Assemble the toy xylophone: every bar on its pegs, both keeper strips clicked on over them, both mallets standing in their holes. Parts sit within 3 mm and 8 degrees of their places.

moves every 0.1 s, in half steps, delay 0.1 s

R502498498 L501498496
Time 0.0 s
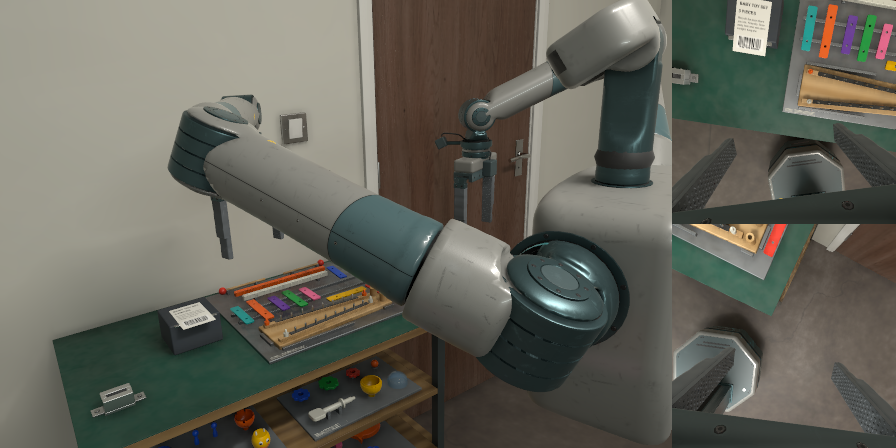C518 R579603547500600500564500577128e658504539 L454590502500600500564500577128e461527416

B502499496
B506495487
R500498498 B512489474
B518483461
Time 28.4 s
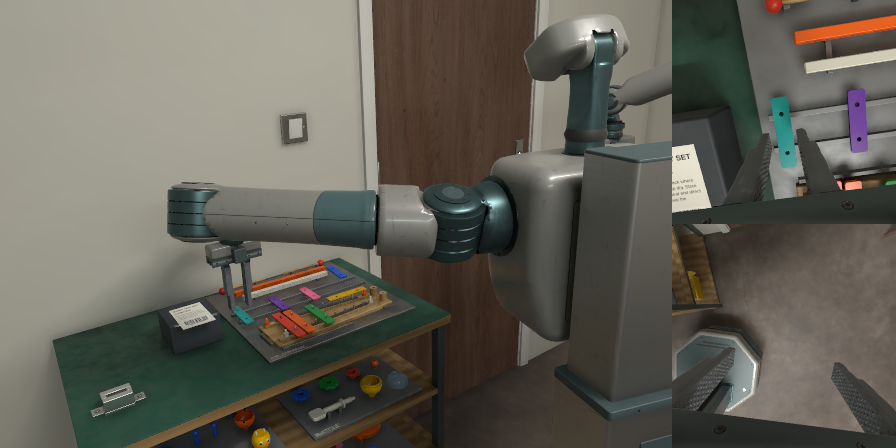C518 R673602585500600500597500526128e733505532 L432648551500600500584500554034e438560467

L502530500
L502516500
L502506498500498500500
hold
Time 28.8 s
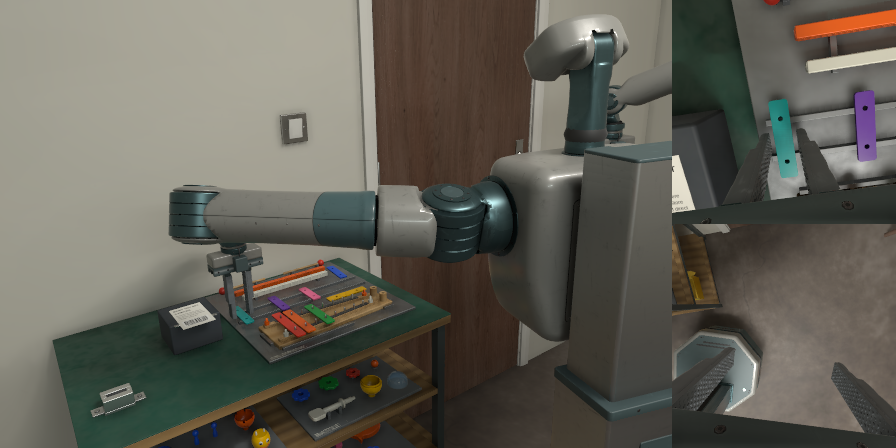C518 R673602585500600500597500526128e733505532 L432653551500600500584500554034e438562469

L502498498500500500466
hold
hold
hold
hold
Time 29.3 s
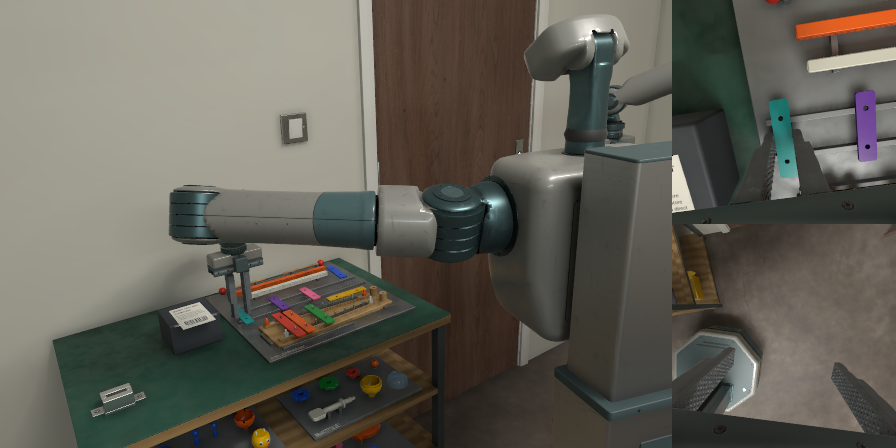C518 R673602585500600500597500526128e734505532 L432653551500600500584500554023e438562469

hold
L502472498
L508450498
L538438495
L573448488e500484490
L605464484e501482494
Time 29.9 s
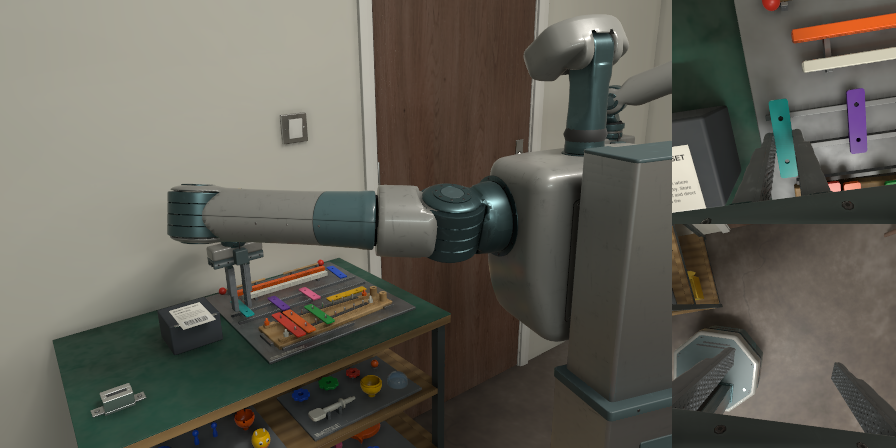C518 R673602585500600500597500526128e733505532 L434647550500600500584500554023e437561467

L621482483
L627494482
L629498481
L629500481
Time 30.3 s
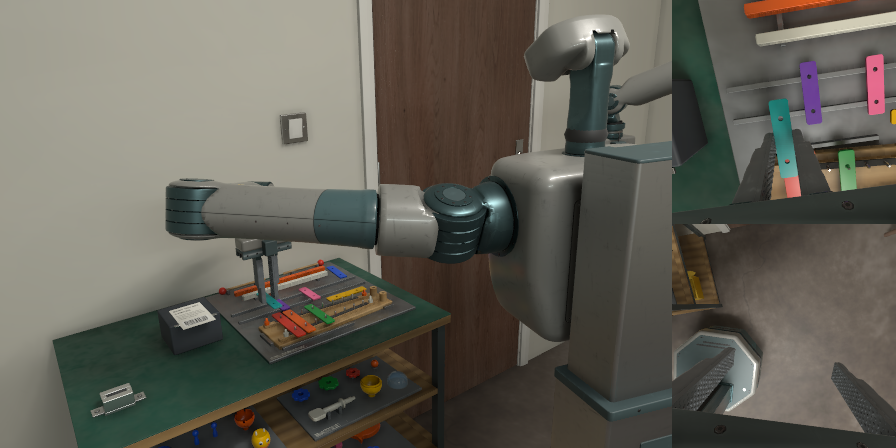C518 R673602585500600500597500526128e733505532 L453642548499600500584501554023e438559466

L629500481e504490534
L625502482e506486542
L617502482e509486549
L589510487e508492543
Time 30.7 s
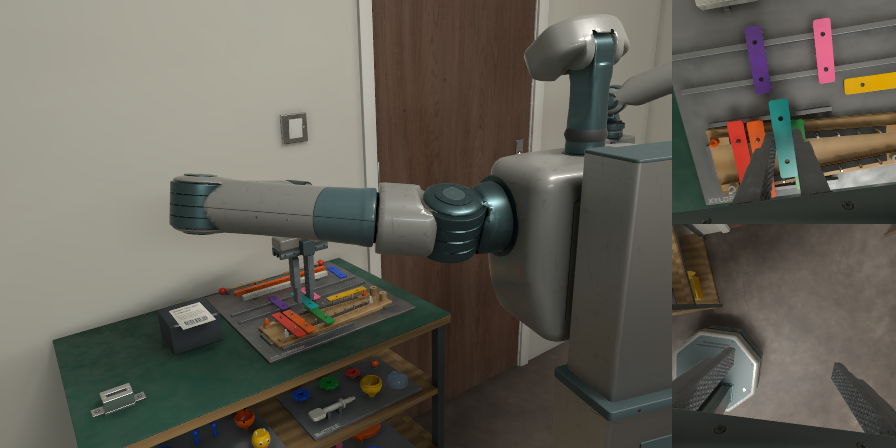C518 R673602585500600500597500526128e733505532 L476643545499600500584501554023e438557471

L557518491
L527516495
hold
hold
